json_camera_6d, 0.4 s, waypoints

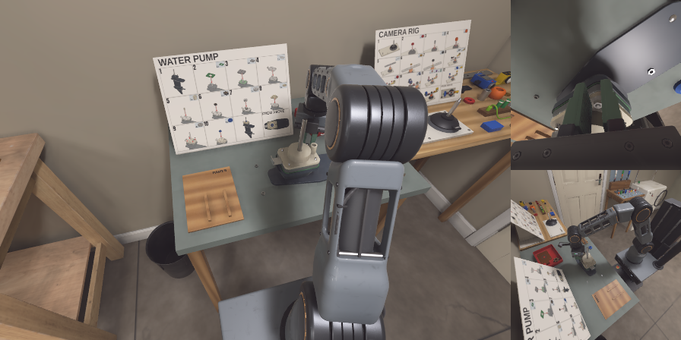R 161 -94 741, -2 68 73, 97 19 -15, 15. Base. Head -14 49. Camera 590, 0 -66 -75
{"arm": {"position": [0.161, -0.094, 0.741], "rotation": [0.243, -0.708, 0.663, 0.970, 0.193, -0.149], "gripper": 0.015}, "base": [0.000, 0.000, 0.000], "head": [-0.249, 0.848]}

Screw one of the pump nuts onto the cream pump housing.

{"arm": {"position": [0.161, -0.094, 0.741], "rotation": [0.243, -0.706, 0.666, 0.970, 0.193, -0.149], "gripper": 0.000}, "base": [0.000, 0.000, 0.000], "head": [-0.249, 0.848]}
